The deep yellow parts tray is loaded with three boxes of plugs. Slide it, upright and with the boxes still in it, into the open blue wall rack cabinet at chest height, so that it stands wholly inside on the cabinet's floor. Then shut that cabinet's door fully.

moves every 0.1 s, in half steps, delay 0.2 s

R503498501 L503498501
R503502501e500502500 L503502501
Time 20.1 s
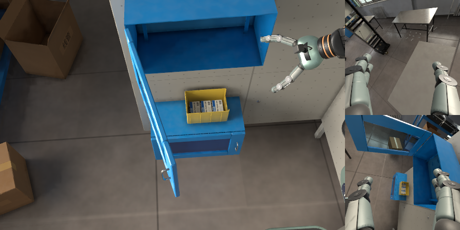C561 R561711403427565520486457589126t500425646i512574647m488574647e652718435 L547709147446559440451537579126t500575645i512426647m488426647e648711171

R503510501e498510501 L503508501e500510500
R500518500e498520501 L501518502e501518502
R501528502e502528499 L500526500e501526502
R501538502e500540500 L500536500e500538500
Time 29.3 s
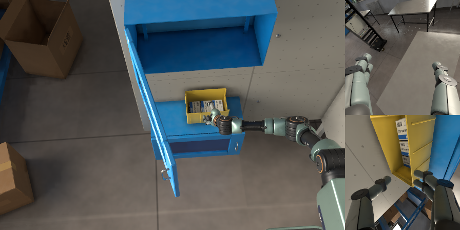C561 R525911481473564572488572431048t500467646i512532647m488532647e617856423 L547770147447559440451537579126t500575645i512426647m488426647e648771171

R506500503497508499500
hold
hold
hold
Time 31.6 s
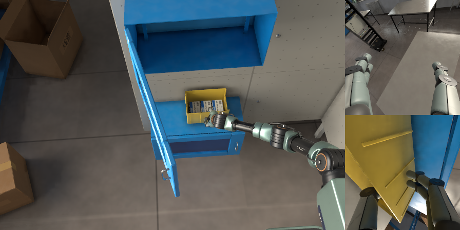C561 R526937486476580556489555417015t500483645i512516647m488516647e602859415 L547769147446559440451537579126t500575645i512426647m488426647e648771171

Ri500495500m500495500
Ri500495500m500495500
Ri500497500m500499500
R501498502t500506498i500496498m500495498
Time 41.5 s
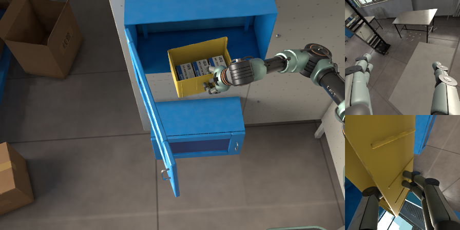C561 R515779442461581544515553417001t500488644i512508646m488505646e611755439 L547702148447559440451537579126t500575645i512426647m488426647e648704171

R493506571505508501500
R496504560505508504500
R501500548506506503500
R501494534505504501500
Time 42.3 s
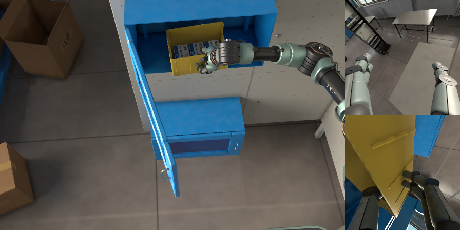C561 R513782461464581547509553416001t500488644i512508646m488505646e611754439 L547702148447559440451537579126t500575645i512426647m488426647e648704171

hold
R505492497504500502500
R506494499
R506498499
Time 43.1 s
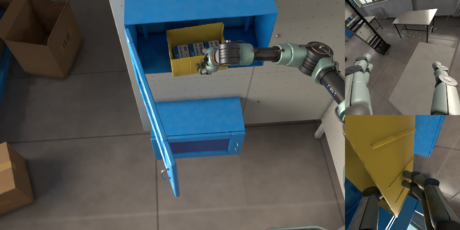C561 R513784461464580547508553416001t500488644i512508646m488505646e612754439 L547702148447559440451537579126t500575645i512426647m488426647e648704171

R507504496
R505502497
R505504497
R505492497
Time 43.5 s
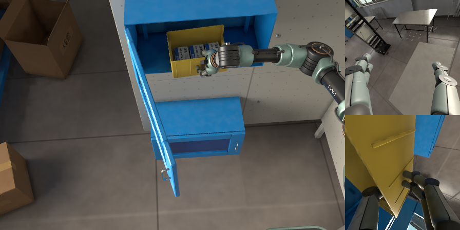C561 R513786461463580547508553416001t500488644i512508646m488505645e612754439 L547702148447559440451537579126t500575645i512426647m488426647e648704171

hold
hold
hold
hold
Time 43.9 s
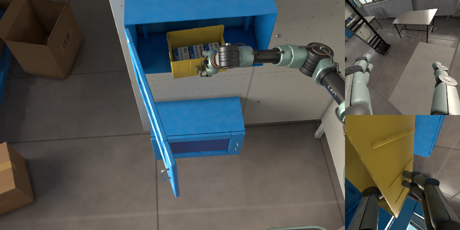C561 R513786461463580547508553416001t500488644i512508646m488505646e612755439 L547702148447559440451537579126t500575645i512426647m488426647e648704171

hold
R506492510504502500500
R505492525504504500500
R507492535504504500500
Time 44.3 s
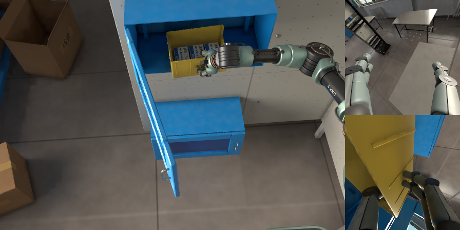C561 R513786462464580547508553416001t500488644i512508646m488505646e612755439 L547702147447559440451537579126t500575645i512426647m488426647e648704171

R509494543505506501500
R510494545505506501500
R511496542504506500500
R510496536
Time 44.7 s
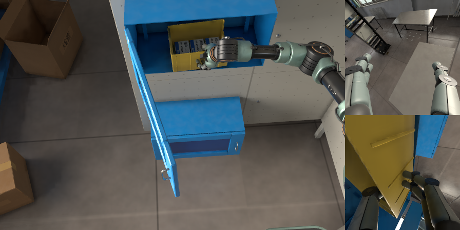C561 R513786471465580549504554416001t500488644i512508646m488505646e612753439 L547702147447559440451537579126t500575645i512426647m488426647e648704171

R508498525500502500500t500516492i500482491m500494498
R507498512500502500500t500506498i500494498m500498500
R506498503t500499500i500501500m500501500
Rt500498500i500502500m500502500
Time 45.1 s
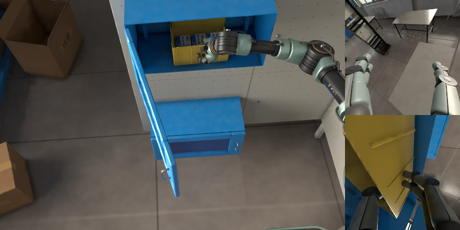C561 R514785477466581548503552414002t500487644i512508646m488505646e612753439 L547702147446559440451537579126t500575645i512426647m488426647e648704171

Rt500497499i500504500m500504500
Rt500497499i500504500m500505500
Rt500486500i500515500m500518500
Rt500486501i500514501m500517501
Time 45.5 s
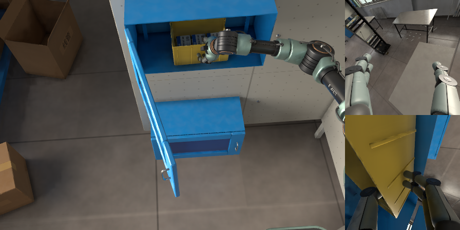C561 R515785477467580549503553415009t500484644i512511646m488508646e612753439 L547702147446559440451537579126t500575645i512426647m488426647e648704171

Rt500491501i500512501m500514501
Rt500498501
hold
hold
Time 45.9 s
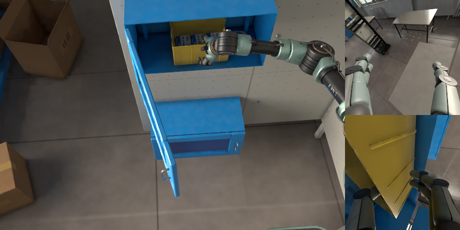C561 R515786477467580550503553415036t500472645i512525647m488524646e612753439 L547702147446559440451537579126t500575645i512426647m488426647e648704171

Rm500501500
hold
R504496500
R506496499
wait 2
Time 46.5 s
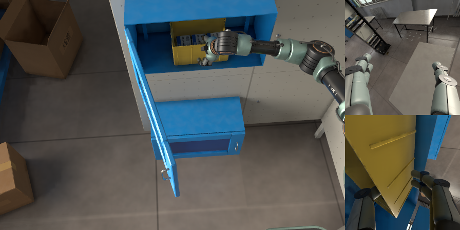C561 R515785476467580550503553415036t500473645i512526647m488526647e613752440 L547702147447559440451537579126t500575645i512426647m488426647e648704171

hold
R496490498500504504500t500493500i500507500m500507500
R489480497499506510500
R486472496498508513500
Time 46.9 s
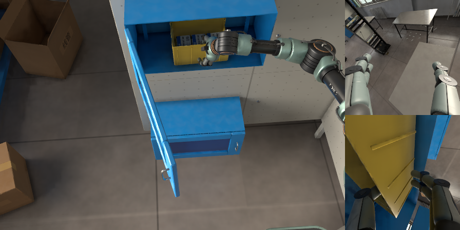C561 R515785476466580550501553415038t500472645i512527647m488527647e612753440 L547702147446559440451537579126t500575645i512426647m488426647e648704171

R485468497499510514500i500503500m500503500
R485464497498510517500
R485462495498510517500
R486460492497510515500
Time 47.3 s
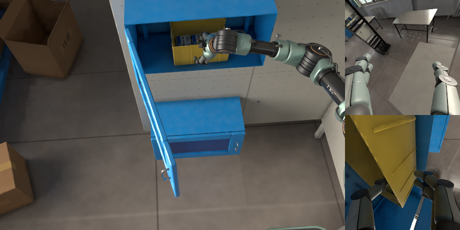C561 R511779476462577551490552415049t500466645i512532647m488533647e610755438 L547702147447559440451537579126t500575645i512426647m488426647e648704171

R486464485497510515500
R483468471497510515500
R481474456496510516500
R477472441493512520500
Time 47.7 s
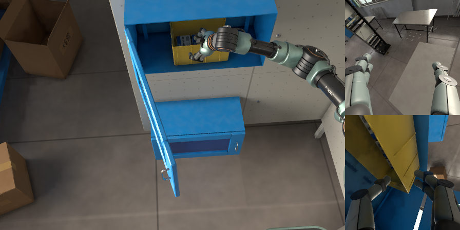C561 R507771473457573553478548415050t500466645i512533647m488533647e606758437 L547702147446559440451537579126t500575645i512426647m488426647e648704171

R477470437492514521500t500504500i500496500m500496500
R475460434491516524500t500512500i500488500m500488500
R470450434487518526500t500512500i500488500m500488500
R468442438486518527500t500512500i500488500m500488500
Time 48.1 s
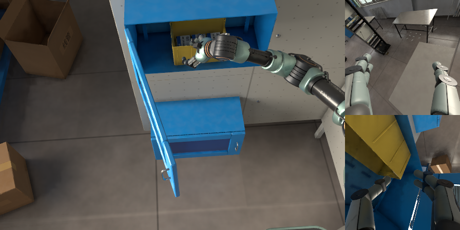C561 R501764459451569553462538416042t500470646i512529647m488529647e597765431 L547702147447559440451537579126t500575645i512426647m488426647e648704171

R466436439484518528500t500503500i500499500m500499500
R466432441484520528500t500507498i500494498m500494498
R465428444483522526500t500503500i500496500m500496500
R462424443483522526500t500504500i500495500
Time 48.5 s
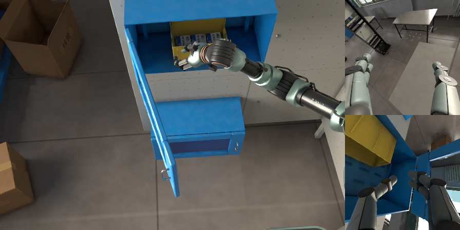C561 R493751446445564553445519419023t500480645i512520647m488520646e581769419 L547702147447559440451537579126t500575645i512426647m488426647e648704171

R461422442484520524500t500503501i500497501m500497501
R459420438483522522500t500505499i500496499m500496499
R460424435482522520500t500514494i500489496m500489496
R458430429483522519500t500503499i500497499m500497499
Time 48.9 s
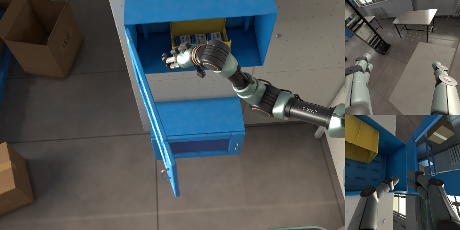C561 R483735434442562554431498428013t500485645i512515647m488515647e563764401 L547702147447559440451537579126t500575645i512426647m488426647e648704171

R458436425484520516500t500497502i500502501m500501501
R455450420484518512500i500505502
R450462416485518511500
R446476411487518510500
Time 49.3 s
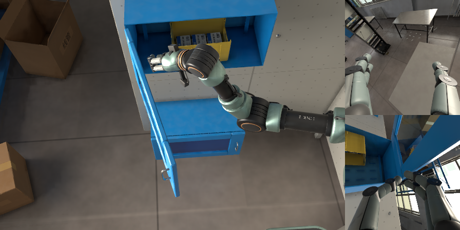C561 R473722418444562554422481441009t500487645i512513646m488513646e551751382 L547702147447559440451537579126t500575645i512426647m488426647e648704171

R444488408487518510500t500499500
R444502408488518507500
R449512409488518507500
R454526411491516508500
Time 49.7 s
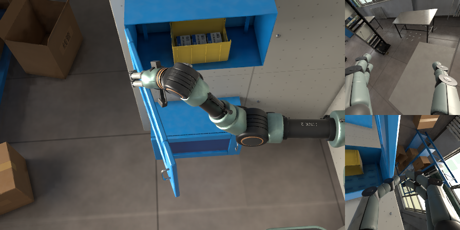C561 R461719398448564556416471454011t500485646i512514646m488513646e547739365 L547702147447559440451537579126t500575645i512426647m488426647e648705171

R463538413492516507500
R471554415494518506500
R484564426496518505500
R498572434498520504500
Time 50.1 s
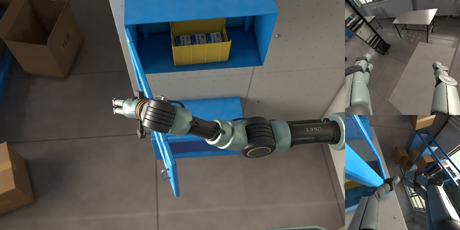C561 R452727379452565559412465468011t500485646i512514646m488513646e548730353 L547702147447559440451537579126t500575645i512426647m488426647e648705171

R513562451501520502500
R524546470504516500500
R530528487505514497500
R522512498
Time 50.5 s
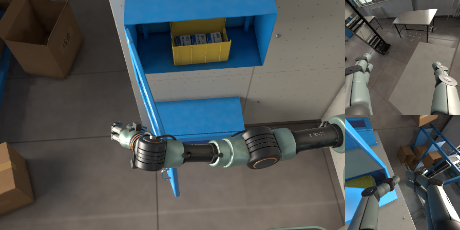C561 R452740367460564566409464480011t500485646i512514646m488513646e549731345 L547702147447559440451537579126t500575645i512426647m488426647e648704171

hold
hold
hold
hold
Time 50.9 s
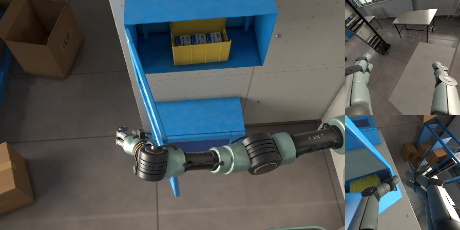C561 R455742366463563568408465483011t500485646i512514646m488513646e549734344 L547702147447559440451537579126t500575645i512426647m488426647e648704171

hold
R506498506
R507500508
hold
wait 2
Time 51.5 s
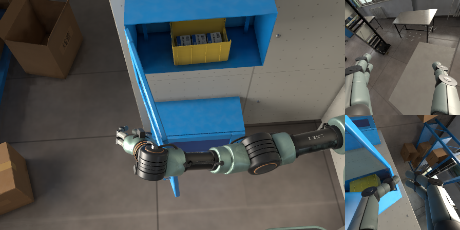C561 R455742367463563568408466482011t500485646i512514646m488513646e549735344 L547702147447559440451537579126t500575645i512426647m488426647e648704171

hold
R522496506503506498500
R537496508505510497500
R547498509507510496500
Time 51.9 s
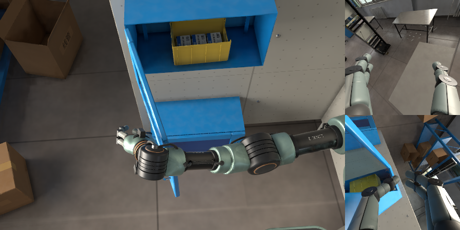C561 R456742367465563569407466484012t500485646i512514646m488513646e549735343 L547702147447559440451537579126t500575645i512426647m488426647e648704171

R551496512507510496500
R557496515508510498500
R562496519509508499500
R573496529512506500500
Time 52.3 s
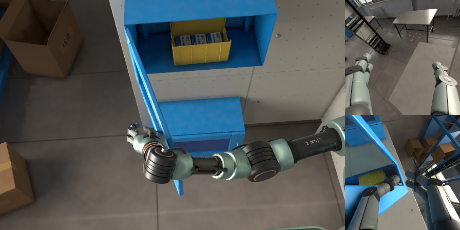C561 R466741369471560575406469489011t500485646i512514646m488513646e550747341 L547702147447559440451537579126t500575645i512426647m488426647e648704171

R583492542514506501500
R585492557515504503500
R576494567514502501500
R566494577512502500500
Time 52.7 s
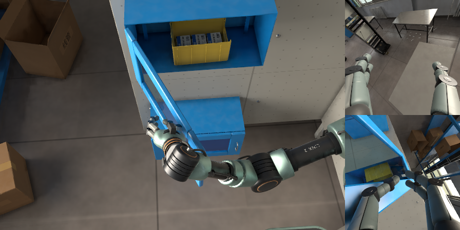C561 R483740377473553581406469488011t500485646i512514646m488513646e556764339 L547702147447559440451537579126t500575645i512426647m488426647e648704171

R560494586512500500500
R553494590511500498500
R548494593511500498500
R539494593509500499500
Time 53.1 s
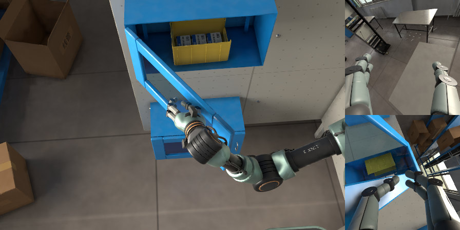C561 R495739393472546584406470485011t500485646i512514646m488513646e559776347 L547702147446559440451537579126t500575645i512426647m488426647e648704171

R533496596509500499500
R525496594510500497500
R518496594510498497500
R511498589507498496500
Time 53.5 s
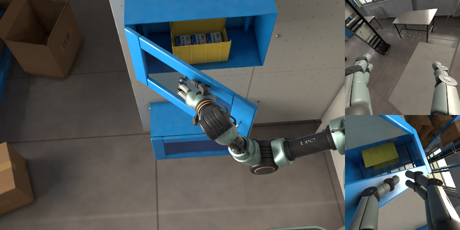C561 R502738413473540587405472483011t500485645i512514646m488513646e561782365 L547702147446559440451537579126t500575645i512426647m488426647e648704171

R505498583505500497500
R501500576502500496500
R500500572502498496500
R504500565500498496500
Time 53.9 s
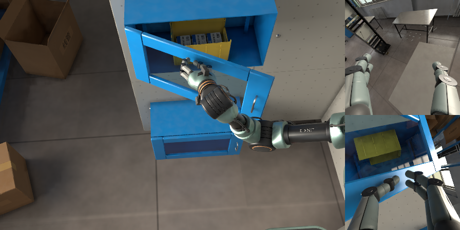C561 R503738432473537589405477481011t500485645i512514646m488513646e564781384 L547702147446559440451537579126t500575645i512426647m488426647e648705171

R504500558498498497500
R505500555498500497500
R503500549498500497500
R505500544498500497500
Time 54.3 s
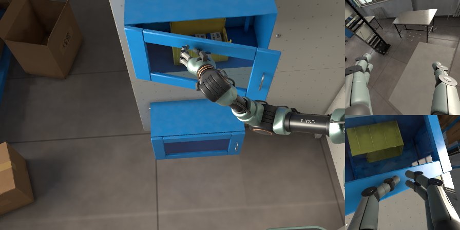C561 R503738443474538589404479481011t500485645i512514646m488513646e568778397 L547702147446559440451537579126t500575645i512426647m488426647e648704171

R506500538496498498500
R509502534496498498500
R508502530
R508500525499500498500
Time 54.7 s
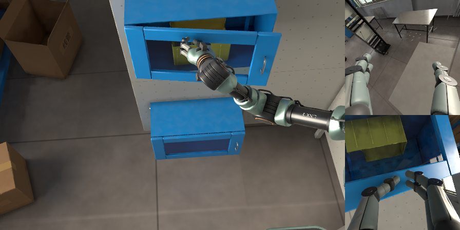C561 R504739451474541587404481481011t500485645i512514646m488513646e571775405 L547702147446559440451537579126t500575645i512426647m488426647e648704171

R508500521499500498500
R507500519499500498500
R507502519497500499500
R506502518497500499500
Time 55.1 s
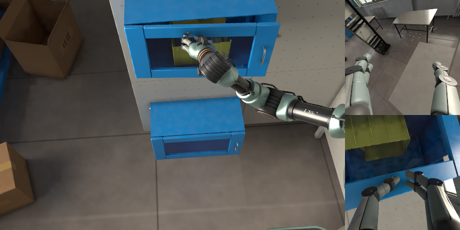C561 R505739456475542587404482481011t500485645i512514646m488513646e573773409 L547702147446559440451537579126t500575645i512426647m488426647e648704171

R505500513499500498500
R505498509
R504498502
hold
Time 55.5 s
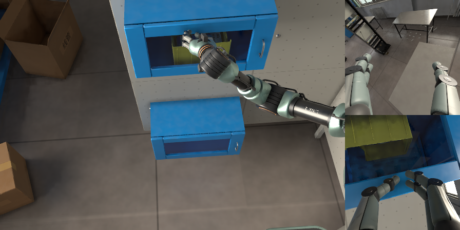C561 R506740459475543587403483481011t500485645i512514646m488513646e575772411 L547702147447559440451537579126t500575645i512426647m488426647e648704171

hold
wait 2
R502498499
hold
hold
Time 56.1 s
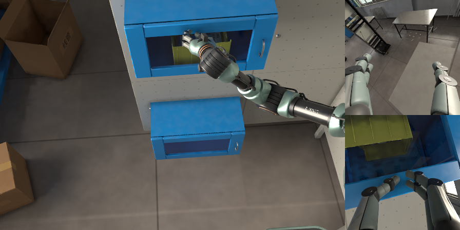C561 R506740459475543587403483481011t500485645i512514646m488513646e575772411 L547702147447559440451537579126t500575645i512426647m488426647e648704171

hold
R504502486t500491500i500509500m500509500
R504504472t500483500i500517500m500517500
R506506455
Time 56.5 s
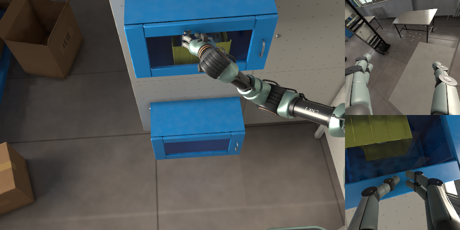C561 R506740458475543587403482481014t500484646i512515646m488515646e574773410 L547702147447559440451537579126t500575645i512426647m488426647e648704171

R507508440
R507512429
R507512429
R507510433
